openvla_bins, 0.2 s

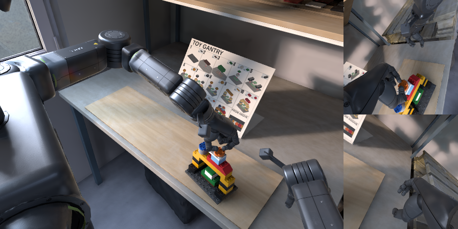R 350 237 684, 0 78 63, 79 -38 47, 43, tips 16 17 125, 23 76 126, 6 76 125, -10 40 66, -22 39 59. L 142 107 721, -1 77 63, -99 9 -13, 2, tips 17 -34 106, 18 -60 108, 6 -43 74, -10 -40 66, -21 -39 59. Base. Camera 705, 0 -78 -63

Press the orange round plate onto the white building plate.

128 128 128 128 128 128 115 128 128 128 128 128 128 128 128 128 128 128 128 128 128 128 128 129 128 128 129 127 6 127 133 127 128 129 127 128 128 128 128 128 128 128 128 128 128 128 128
